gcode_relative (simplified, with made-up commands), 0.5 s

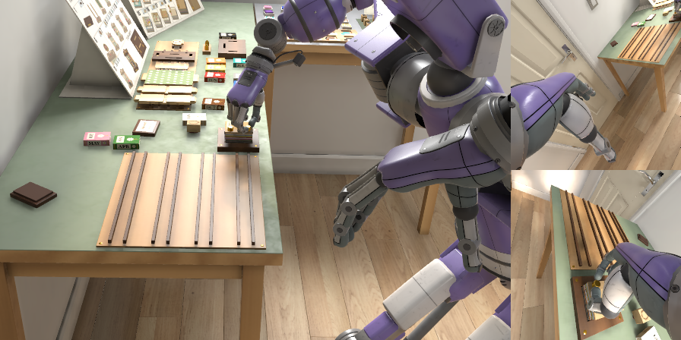R 257 -476 36, 0 0 -100, 83 56 0, 6, tips 16 32 106, 20 61 108, 6 44 70, -10 41 61. L 421 340 323, 0 -1 -100, -67 75 0, 96, tips 15 12 123, 21 -106 124, 4 -106 125, -13 -107 122. Base. Camera 759 738 676, -35 -80 -49, -93 38 4

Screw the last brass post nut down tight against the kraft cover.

T1 G91 G1 X0.0 Y0.0 Z0.0 A0.0 B0.0 C0.0 S0.4
T1 M100 (thumb) -0.3 10.1 -1.6
T1 M100 (index) 0.1 -11.6 -2.5
